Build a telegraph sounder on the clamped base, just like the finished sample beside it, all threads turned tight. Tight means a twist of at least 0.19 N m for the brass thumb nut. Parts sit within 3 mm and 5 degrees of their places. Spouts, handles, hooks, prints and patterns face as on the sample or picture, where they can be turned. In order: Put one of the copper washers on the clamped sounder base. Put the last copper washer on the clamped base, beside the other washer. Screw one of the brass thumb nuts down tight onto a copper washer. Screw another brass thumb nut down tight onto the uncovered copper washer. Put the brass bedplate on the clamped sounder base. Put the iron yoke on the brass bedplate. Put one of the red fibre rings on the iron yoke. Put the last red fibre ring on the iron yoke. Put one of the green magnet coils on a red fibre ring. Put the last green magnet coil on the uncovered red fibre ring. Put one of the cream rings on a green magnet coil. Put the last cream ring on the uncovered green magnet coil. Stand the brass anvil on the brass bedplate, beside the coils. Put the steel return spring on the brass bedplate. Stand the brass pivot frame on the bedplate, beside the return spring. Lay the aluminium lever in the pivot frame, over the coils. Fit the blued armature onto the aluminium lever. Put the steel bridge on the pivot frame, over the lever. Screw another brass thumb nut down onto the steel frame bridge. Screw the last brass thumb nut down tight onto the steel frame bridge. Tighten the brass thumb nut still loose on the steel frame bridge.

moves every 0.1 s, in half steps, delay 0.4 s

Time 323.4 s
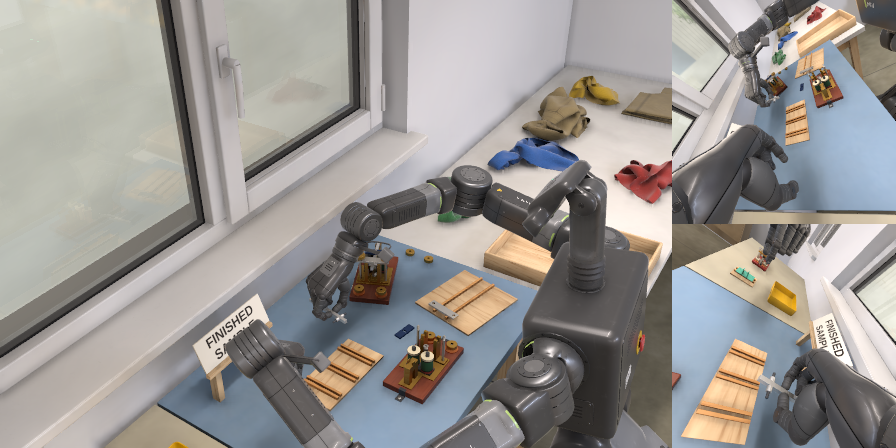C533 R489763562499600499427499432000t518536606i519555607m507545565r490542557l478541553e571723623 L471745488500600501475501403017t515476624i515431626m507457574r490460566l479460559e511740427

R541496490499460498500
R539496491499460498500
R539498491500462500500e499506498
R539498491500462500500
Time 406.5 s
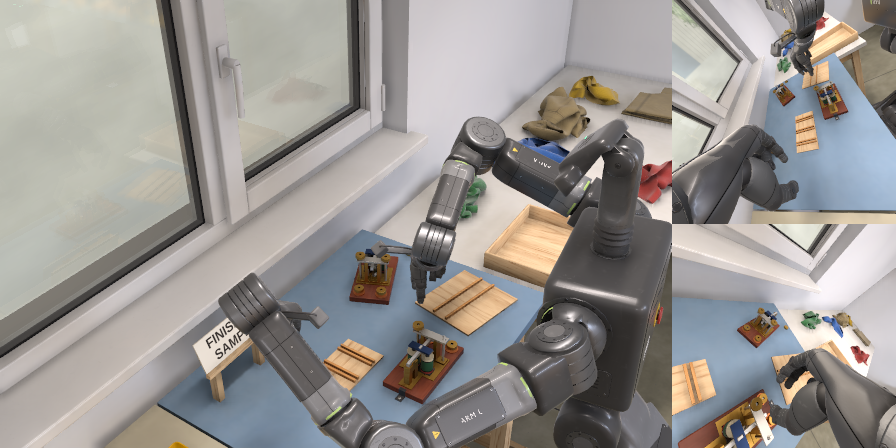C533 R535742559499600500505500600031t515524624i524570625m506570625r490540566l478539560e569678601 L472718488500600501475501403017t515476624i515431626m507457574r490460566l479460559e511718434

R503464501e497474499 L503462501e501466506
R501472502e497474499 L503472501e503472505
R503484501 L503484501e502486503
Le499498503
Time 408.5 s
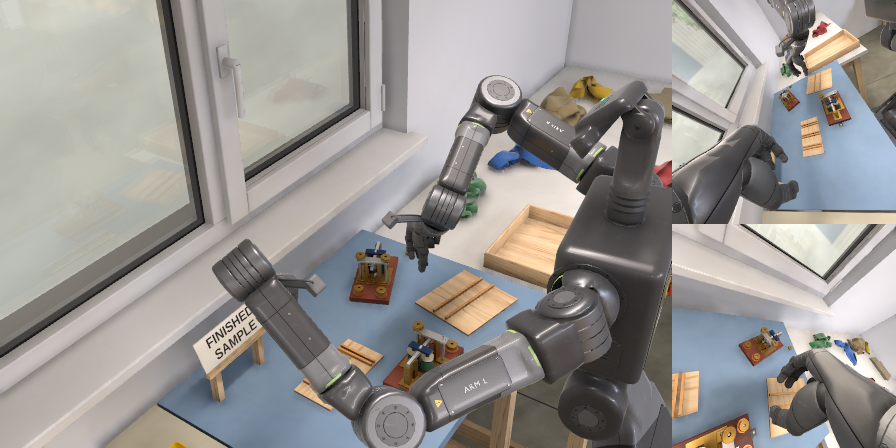C533 R536737577500600500475500597032t514523624i523570625m506571625r490540566l478539560e583664619 L471707489500600501475501403017t515476624i515431626m507457574r490460566l479460559e512708437

R506528585501462502500e585524561
R508528584501460502500
R508530584500460500500
R507528582500462500500
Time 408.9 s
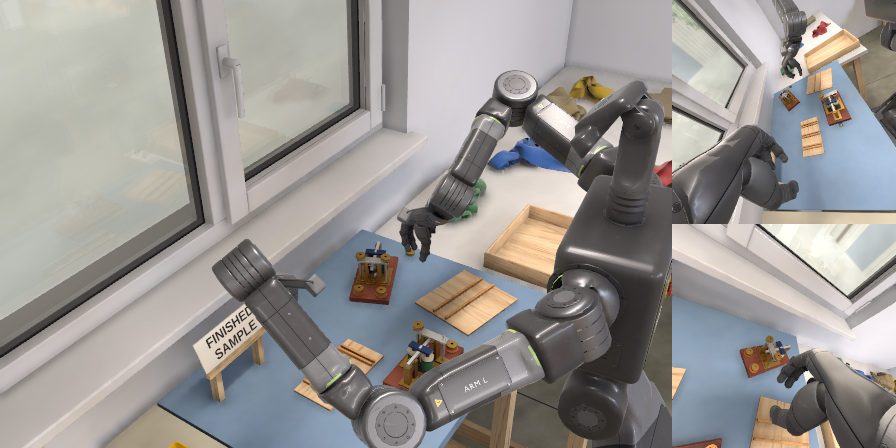C533 R537743595501600499449501586032t514523624i523571625m506571625r490540566l478539560e598670634 L471707489500600501475501403017t515476624i515431626m507457574r490460566l479460559e512708437

R505528583501462502500
R505528583501462502500e571520521
R507528582500462500500e563526516
R505528583498460501500e559532514
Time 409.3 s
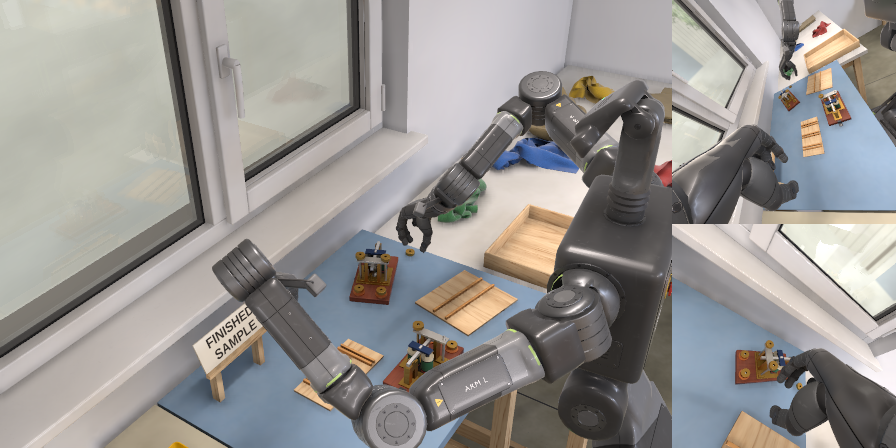C533 R537750612501600500427501568032t514523624i523571625m506571625r490540566l478539560e617675643 L471707489500600501475501403017t515476624i515431626m507457574r490460566l479460559e512708437

R507528582498460501500e550530510
R507528582500460500500e536522506
R506528580501462502500
R505530579501464502500
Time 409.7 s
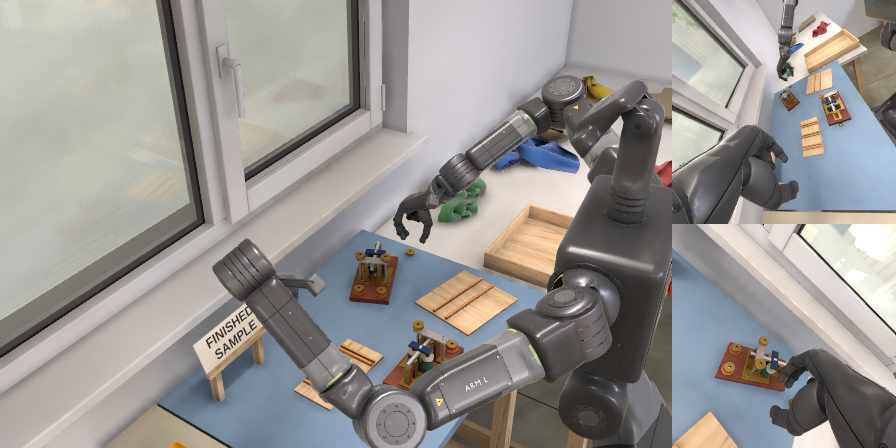C533 R538756630501600500411501545032t514523624i523571625m506571625r490540566l478539560e630681647 L471707489500600501475501403017t515476624i515431626m507457574r490460566l479460559e512708437

R505536571501466502500e502536503
R504548558501470502500e494550501
R504560542501478502500
R503564524
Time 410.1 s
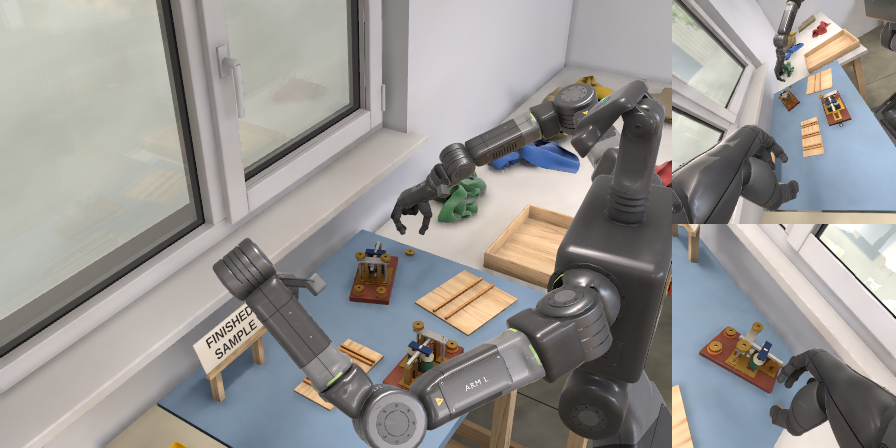C533 R539763647500600499402501519032t514523624i523571625m506571625r490540566l478539560e635685648 L471707489500600501475501403017t515476624i515431626m507457574r490460566l479460559e512707437

R502558508502494499500
R502540499
R501520497
R502508499
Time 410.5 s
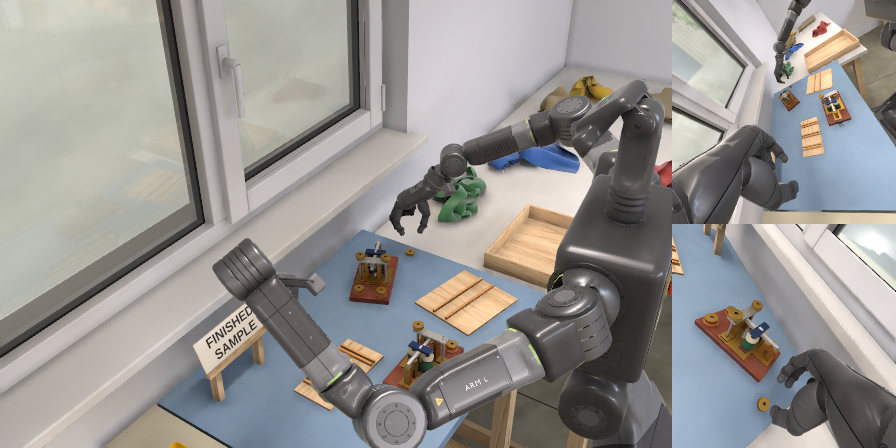C533 R539774659500600499400500501032t514523624i523571625m506571625r490540566l478539560e633695648 L471707489500600501475501403017t515476624i515431626m507457574r490460566l479460559e512707437

hold
hold
hold
hold
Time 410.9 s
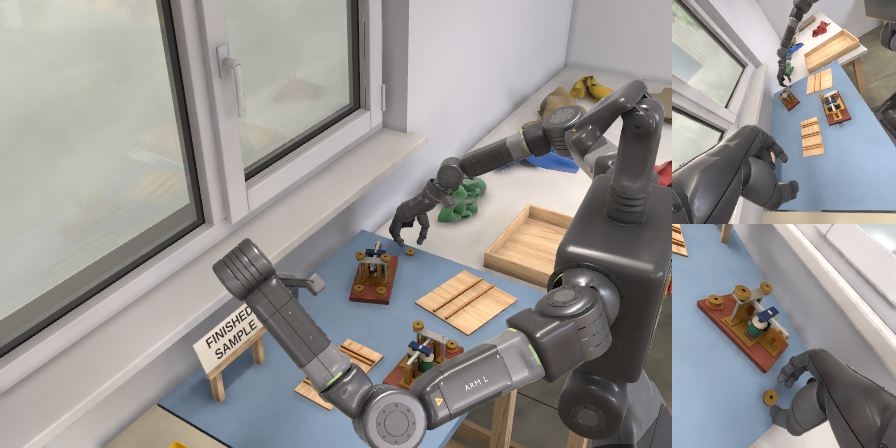C533 R539782659501600500400501499032t514523624i523571625m506571625r490540566l478539560e631698648 L471707489500600501475501403017t515476624i515431626m507457574r490460566l479460559e512707437

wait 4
R501496497
hold
hold
hold
R501506497
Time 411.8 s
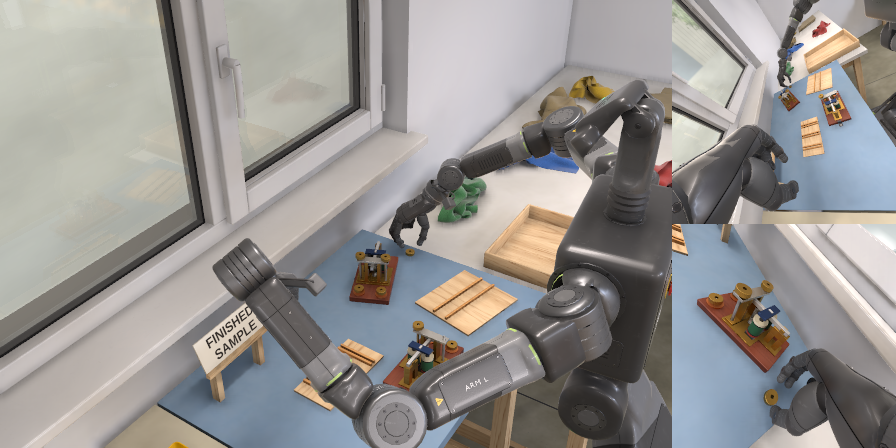C533 R539782659501600500400501499032t514523624i523571625m506571625r490540566l478539560e631698648 L471707489500600501475501403017t515476624i515431626m507457574r490460566l479460559e512707437

R501514497499500503500
R501524497
R502530499
R501526497
R502518499
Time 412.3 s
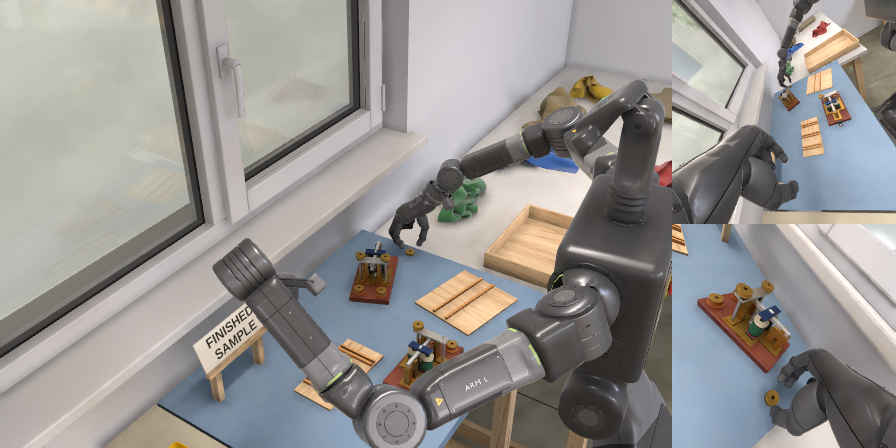C533 R539783659500600500400500499032t514523624i523571625m506571625r490540566l478539560e631699648 L471707489500600501475501403017t515476624i515431626m507457574r490460566l479460559e512707437

hold
R502502499
Rt501502500i500499500m500498500
Rt501505500i500497500m500496500
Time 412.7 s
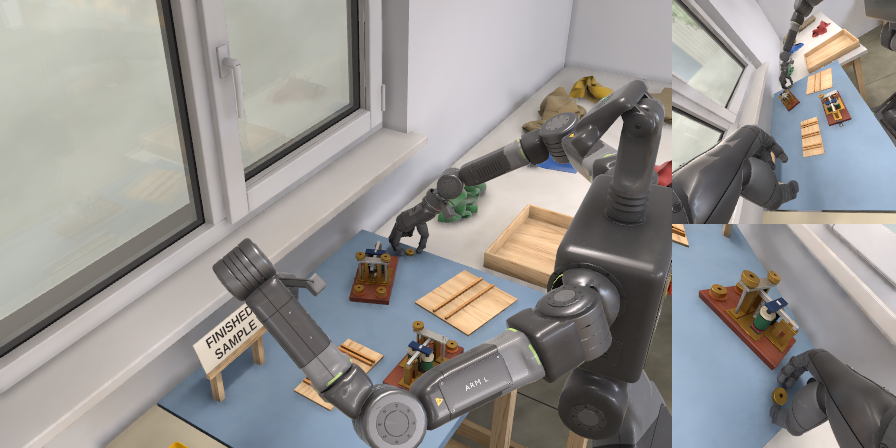C533 R539789659499600499400499499032t514523624i523571625m506571625r490540566l478539560e629702648 L471707489500600501475501403017t515476624i515431626m507457574r490460566l479460559e512707437

Ri500497500
Ri500496500m500496500
Rt500505500i500497500m500496500
Ri500496500m500496500
Rt500505500m500496501
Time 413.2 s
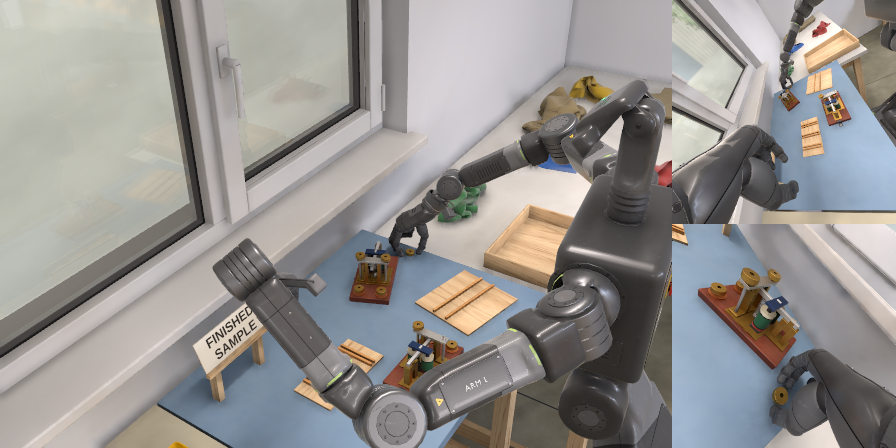C533 R539789659500600500400500500029t515524624i523569625m506568625r490540566l478539560e629702647 L471707489500600501475501403017t515476624i515431626m507457574r490460566l479460559e512707437

Rt500506500i500496501m500496501
Rt500501500m500501500
Ri500495500
Rt500507499i500497499m500496499
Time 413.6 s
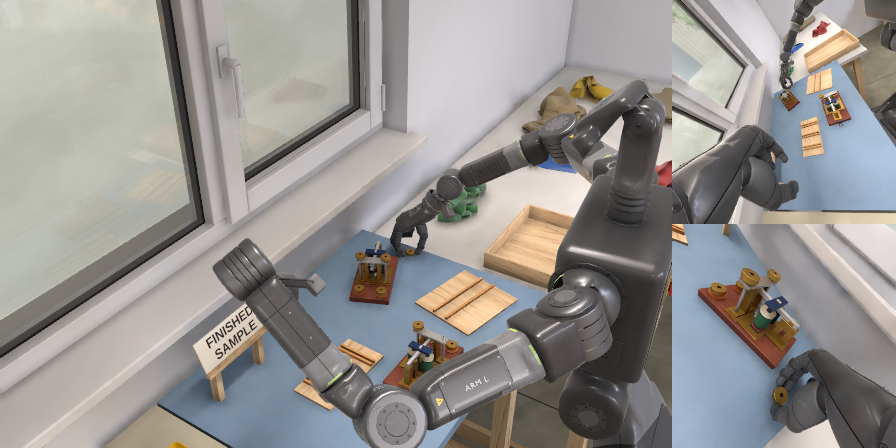C533 R539789659500600499400500500022t515527625i523564625m506564625r490540566l478539560e629702647 L471707489500600501475501403017t515476624i515431626m507457574r490460566l479460559e512707437

Rt501516496i499494498m500492498r500500498l501500498
Rt502524493i499491497m500489496r500500497
Rt503526491i498490496m500489495r500500497l501500497
Ri498489496r500500497
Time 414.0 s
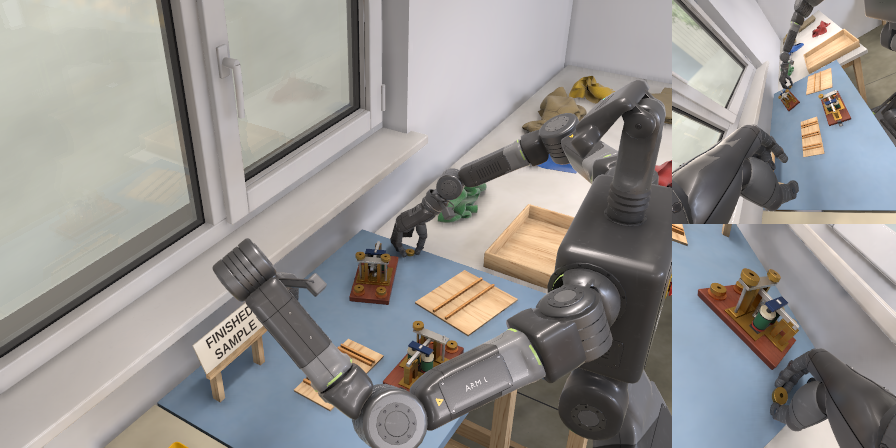C533 R539789659499600500400499500021t515527625i524561626m506564625r490540566l478539560e629702647 L471707489500600501475501403017t515476624i515431626m507457574r490460566l479460559e512707437

Rr500500497l501500497
Rt503524492r500500497
Rr500500497l500500498
Rr500501497l500500498
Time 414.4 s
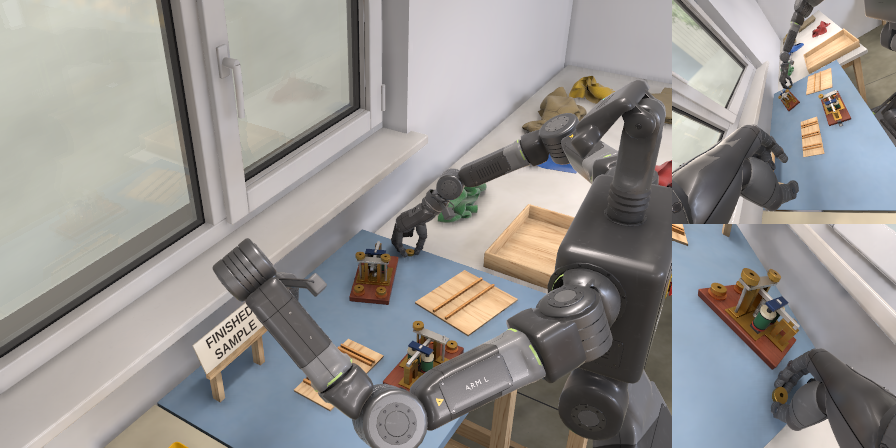C533 R539789659500600500400500499017t515529625i524560625m507561625r490540562l479539557e629702647 L471707489500600501475501403017t515476624i515431626m507457574r490460566l479460559e512707437

hold
R503494498m499488495l500501498
R503484498
R502464499r499501499l500501499e507474503
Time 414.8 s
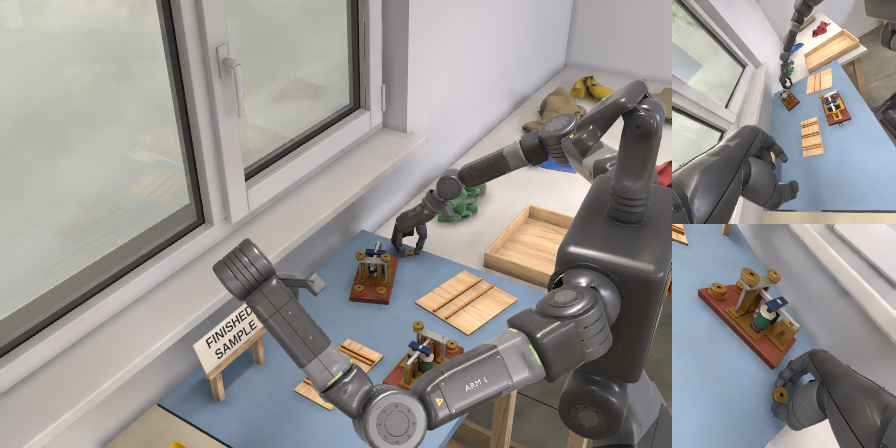C533 R539789659500600500400500500017t515529625i524560625m507561625r490540559l479539554e629702647 L471707489500600501475501403017t515476624i515431626m507457574r490460566l479460559e512707437

R502446499
R501426495500496500500
R502416485500490500500r500501499l500501499
R503430470500478500500
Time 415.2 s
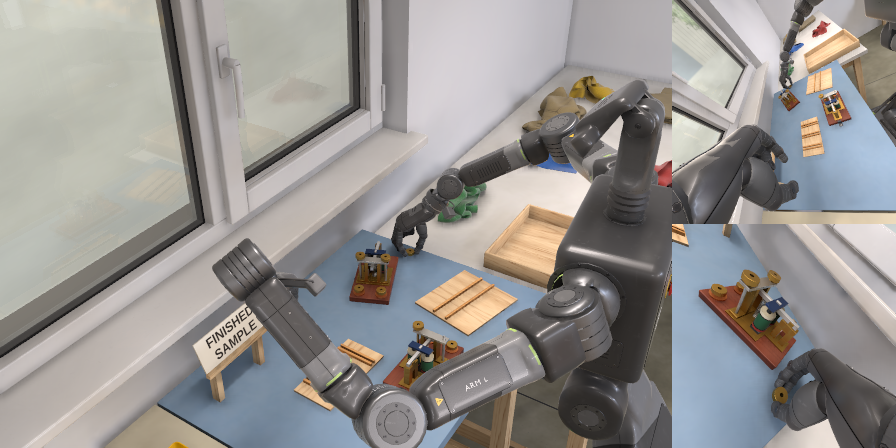C533 R539787658500600499400500499016t515529625i524560625m507561625r490541557l479540552e630700648 L471707489500600501475501403017t515476624i515431626m507457574r490460566l479460559e512707437

R505456457500466500500
R507478449500460500500
R507490449500460500500
R504494449500462500500
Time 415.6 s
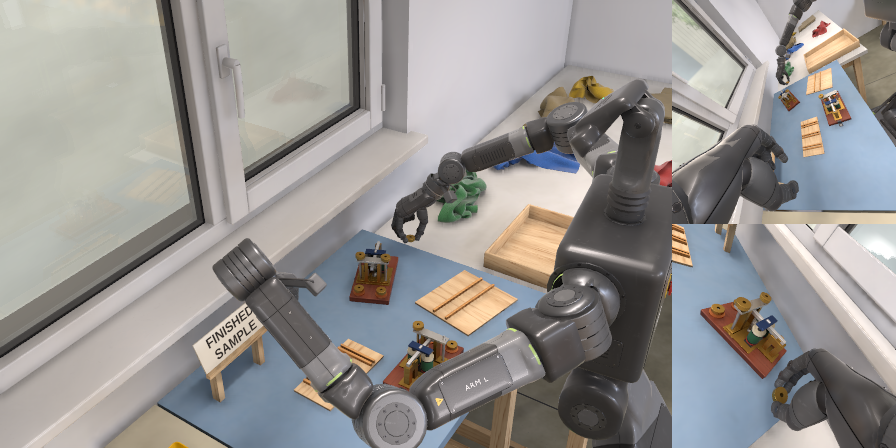C533 R539772656499600500400499494016t515529625i524560625m506561625r490542556l478541551e635694649 L471707489500600501475501403017t515476624i515431626m507457574r490460566l479460559e512707437

R504494449499462498500e486502499
R507492449499460498500e486502499
R505492450498460501500e483504499
R507494449498460501500
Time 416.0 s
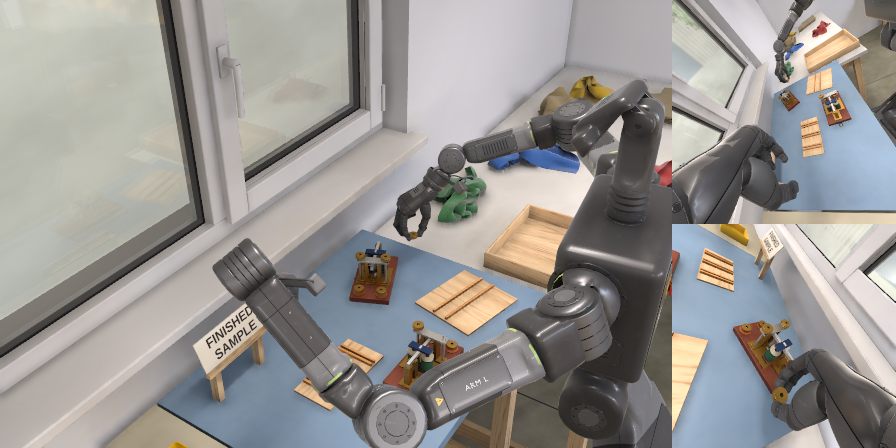C533 R540768646499600500406500467016t515529625i524560625m506561625r490542556l478541551e635696649 L471707489500600501475501403017t515476624i515431626m507457574r490460566l479460559e512707437

R505492450500462500500
R505494450500462500500
R504492449500460500500
R507494449500462500500t504524492r500501500
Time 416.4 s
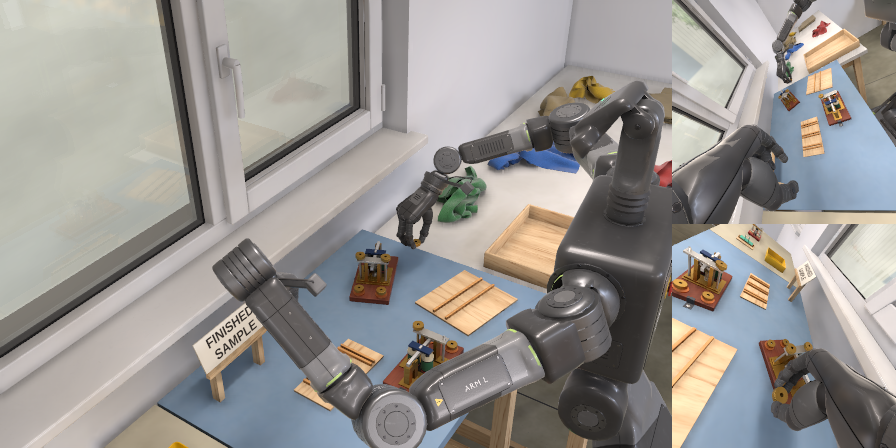C533 R541767636500600499419499442016t515529625i524560625m506561625r490542556l478541551e632696648 L471707489500600501475501403017t515476624i515431626m507457574r490460566l479460559e512707437

R505492450500462500500
R505494450499460498500e466498494
R506494452499460498500
R505492450500462500500
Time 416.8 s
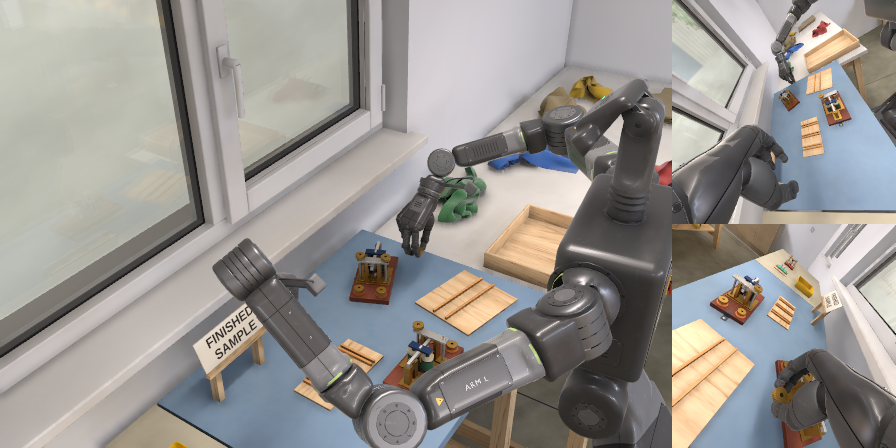C533 R541766625500600500439500421016t515529625i524560625m506561625r490542556l478541551e628697648 L471707489500600501475501403017t515476624i515431626m507457574r490460566l479460559e512707437

R507492449498462501500
R508494451500462500500
R505494450500460500500
R505492450500460500500e458494488
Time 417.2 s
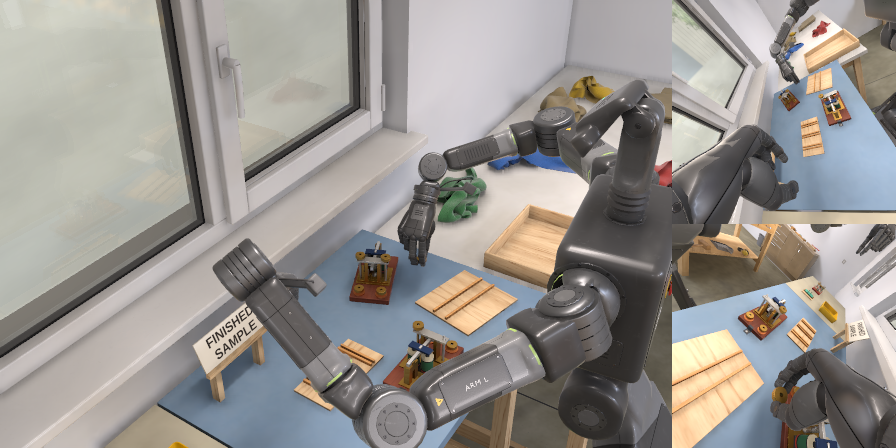C533 R542765615500600500463500407016t516529625i524561625m506561625r490543556l478541551e621697646 L471707489500600501475501403017t515476624i515431626m507457574r490460566l479460559e512707437

R506494452499462498500
R506492452500462500500
R505492450500462500500
R507494449500462500500
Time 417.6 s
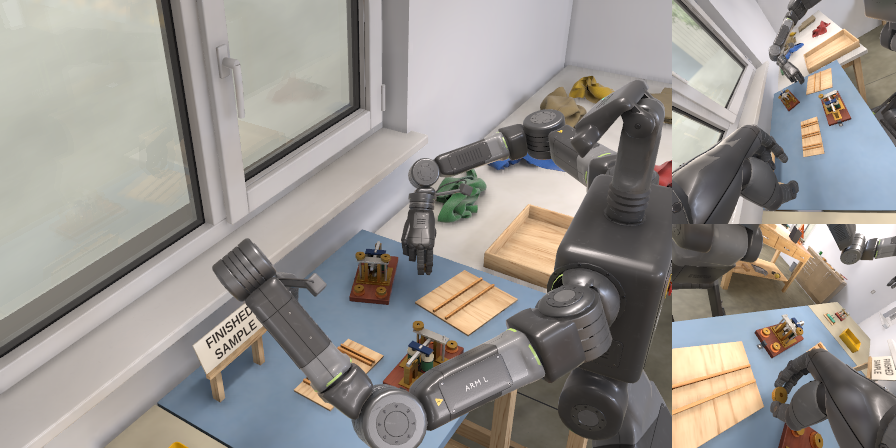C533 R543764604500600500491500400016t516529625i524561625m506561625r490543556l478541551e614698644 L471707489500600501475501403017t515476624i515431626m507457574r490460566l479460559e512708437

R507494449500460500500
R506494452500460500500
R506494452500460500500e451496473
R506494452499462498500e453494472
